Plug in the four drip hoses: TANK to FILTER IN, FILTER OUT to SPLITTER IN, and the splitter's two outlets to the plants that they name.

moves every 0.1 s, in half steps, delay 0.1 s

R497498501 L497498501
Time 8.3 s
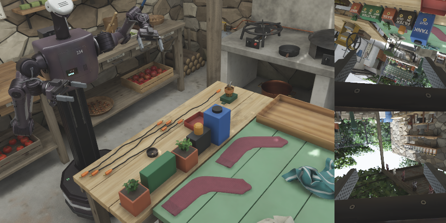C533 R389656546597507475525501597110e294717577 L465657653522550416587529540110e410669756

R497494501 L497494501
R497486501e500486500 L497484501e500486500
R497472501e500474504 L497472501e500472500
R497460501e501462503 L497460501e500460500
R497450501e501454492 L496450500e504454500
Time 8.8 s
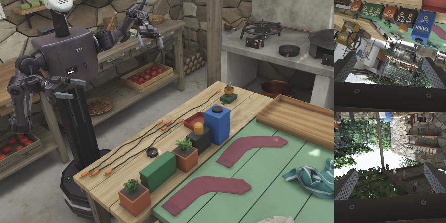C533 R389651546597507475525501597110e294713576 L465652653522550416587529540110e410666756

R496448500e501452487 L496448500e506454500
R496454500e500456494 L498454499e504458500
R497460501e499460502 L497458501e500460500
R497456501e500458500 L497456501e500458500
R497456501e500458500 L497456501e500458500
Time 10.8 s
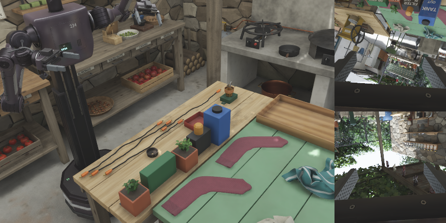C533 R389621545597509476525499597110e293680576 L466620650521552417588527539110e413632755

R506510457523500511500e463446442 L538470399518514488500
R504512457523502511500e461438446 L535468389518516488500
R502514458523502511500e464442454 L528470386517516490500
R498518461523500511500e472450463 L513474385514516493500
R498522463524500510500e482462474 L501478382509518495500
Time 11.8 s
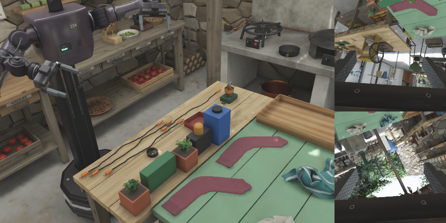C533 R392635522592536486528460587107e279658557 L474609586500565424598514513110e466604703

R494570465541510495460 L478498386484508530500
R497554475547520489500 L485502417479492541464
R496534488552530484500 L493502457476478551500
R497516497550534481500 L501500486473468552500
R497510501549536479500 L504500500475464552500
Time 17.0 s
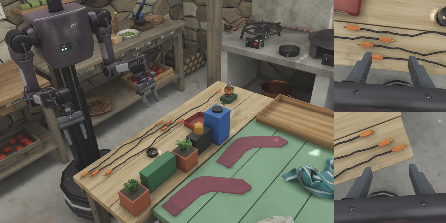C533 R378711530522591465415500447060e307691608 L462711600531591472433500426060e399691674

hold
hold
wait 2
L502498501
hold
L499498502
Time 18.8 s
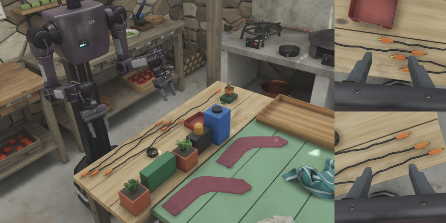C533 R407711543523591466417501444060e330691616 L488711615531591474436500424060e419691685

B516562513
B516563513
B517563513
B517563513
B516560512
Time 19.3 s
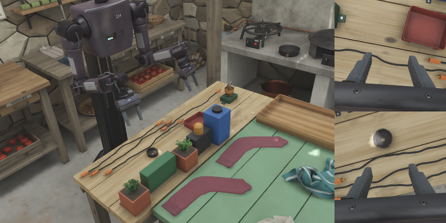C533 R445711562525591468420500440060e364691632 L522711638533591475439500420060e450691704

B515555512
L496496500 B514550511
B512544509
B510537507
B508529506
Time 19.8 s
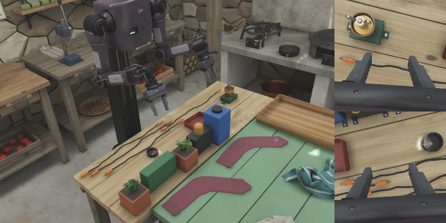C533 R476711579526591468422500437060e393691646 L550711658533591477443500418060e475691722

B506520504
B503511502
hold
hold
hold
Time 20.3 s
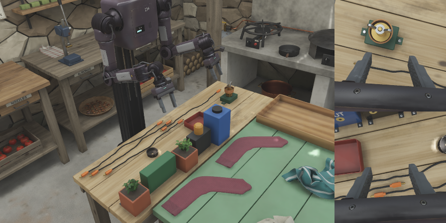C533 R483711583526591469423500436060e402691651 L557711663534591477443500418060e484691728

hold
hold
R501504509501512498470 L499502508497490501470
R496510516502528494500 L492502514495478502500
R491514522505540493500 L488504519492468503500
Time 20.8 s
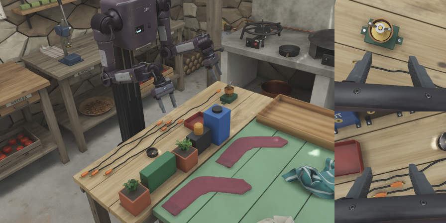C533 R483712584525591468419502442060e400691650 L556711664534591478448499415060e484691729

R490518526506548491500 L487504523491460505500
R491522529506552491500 L486506525491456507500
R493522529506554491500 L487508523491456507500
R493520529506554491500 L489510523490458505500
R493520529504554491500 L488514525490458503500
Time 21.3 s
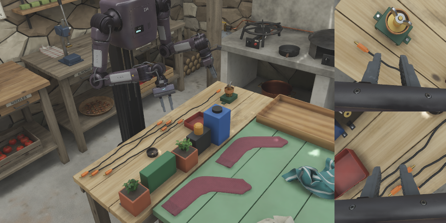C533 R481717591515591462402510486030e389688637 L553713670537592484485489402030e483691739

R494520532502554490500 L485520526488456502500
R492520531498554488500 L483526526489456500500
R492520531496554488500 L483530526490456498500
R492520531496554488500 L484532524489456496500
R494520532496552488500 L483534526488456497500
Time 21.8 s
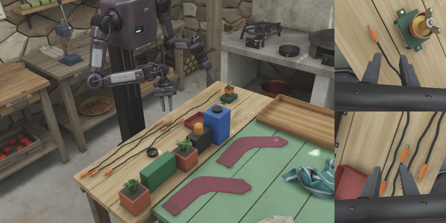C533 R479723600503590456409521536030e387683622 L549720677542590492526480406030e490688757

R494518532495550490500 L483532526488458497500
R493516528497544492500 L486526520491466496500
R494512521498532493500 L488518515494474498500
R496506511500518496500 L493510508496486500500
hold
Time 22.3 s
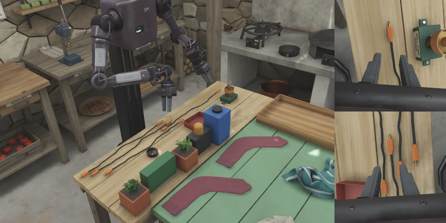C533 R478728606493589454432529567030e393680616 L546727682546589499554471421030e502681769

L497498501500500500500
hold
R498500499500498500492 L500500500
R495510491501498503500 L511508500502494501500
R490520481505498504500 L521520502505486504500
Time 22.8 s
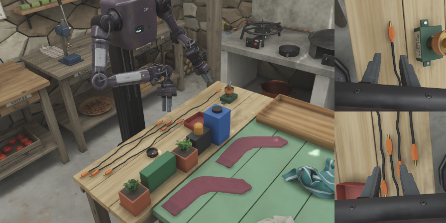C533 R478728606493589454432529567030e394680616 L546728682546589500555471421030e501681769

R488534470507496505500 L533532502507478505500
R486542460508496507500 L542540504510474506500
R488550461512498513500 L539548505513482511500
R491552468515498517500 L532552506516490515500
R492546477512500513500 L522544509513496511500
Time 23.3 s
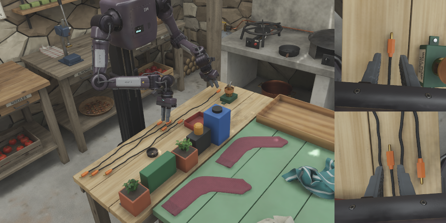C533 R475740597485592462428516568022e393684623 L556739683537592516570484431030e502685758

R493534484506500507500 L516534508506500507500
R493524491 L508524507
R493514495 L502514505500500500500
R496506499 L501506503
hold
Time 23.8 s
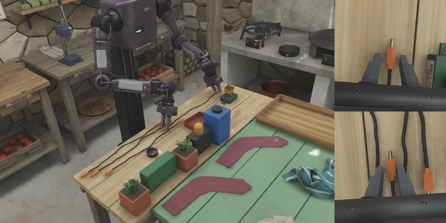C533 R474747593481592466428510568022e396686627 L560747684532592521571490431030e503686753

hold
R496502500500500500478 L498498499500500500470
hold
hold
hold
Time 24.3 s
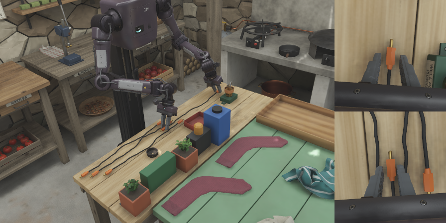C533 R474747593481592466428510568021e396686627 L560747684532592521571490431027e504686753

hold
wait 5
L496498500
hold
hold
hold
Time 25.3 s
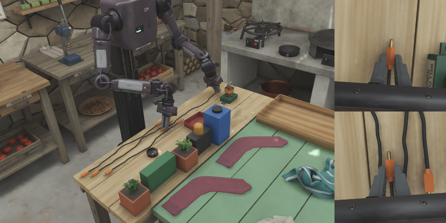C533 R474747593481592466428510568012e396686627 L559747684532592521571490431013e503686753

R499486508497500497500 L493482497495500496500
R502466516492500493500 L484462492491500490500
R508442518488496487500 L477442487488504487500
R514426519486490486500 L474428479488510487500e502494518
R522418509491478490500 L478420463493522491500e493504491
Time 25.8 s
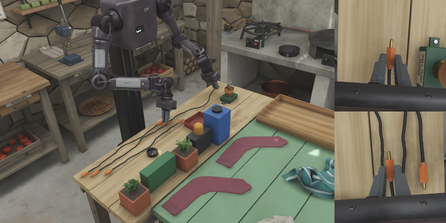C533 R475738596489591460427520565012e392684623 L556738682540591513569480430013e503685757

R527414496498466499500 L486414449499534497500
R532412485502456505500e512512518 L488412437504544501500
R534410479503450508500 L490412432507550503500
R534412479503448508500 L491412430509552504500
R537414478503448510500 L489416429509552504500
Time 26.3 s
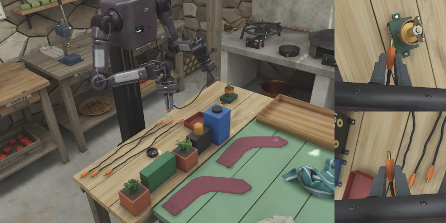C533 R484714593504591458408519533012e393684623 L553714666542591498537481409013e497689746

R538432481501446509500 L484434425510554502500
R539454483500444511500 L483456422510554502500
R541476488498444510500 L480476421509556499500
R542492491497444507500 L476492420508556497500
R542500493495444507500 L473500421508554497500
